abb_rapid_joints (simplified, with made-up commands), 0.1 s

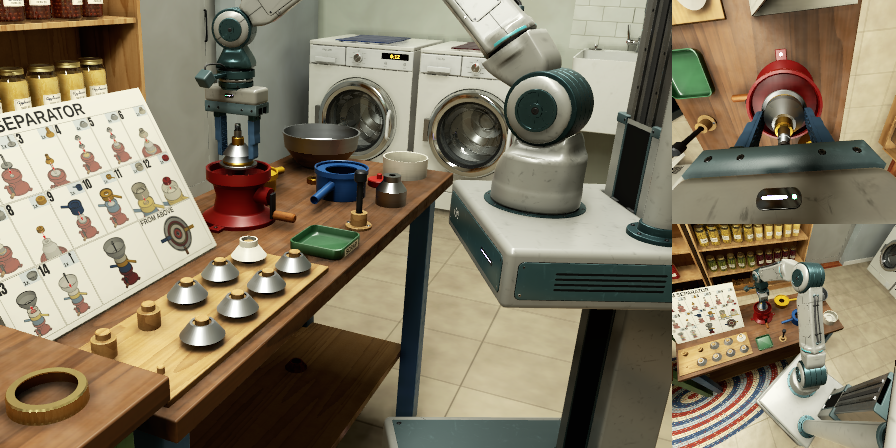R joints 39 40 24 92 -20 53 -70, 554 -212 138, -1 0 -100, 88 -47 -1, 57. Torso joints 437. Base. Camera 452 1053 451, -7 -94 -34, -100 6 3
MoveAbsJ [39.3,39.9,24.4,92.3,-19.8,53.4,-69.7], v10, fine, tool0;
g_MoveTo 57.1;
Set_torso [437.5];
Set_base [0.0,0.0,0.0];

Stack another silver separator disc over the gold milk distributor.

MoveAbsJ [39.2,40.4,24.1,92.6,-20.1,52.5,-69.6], v60, fine, tool0;
g_MoveTo 53.3;
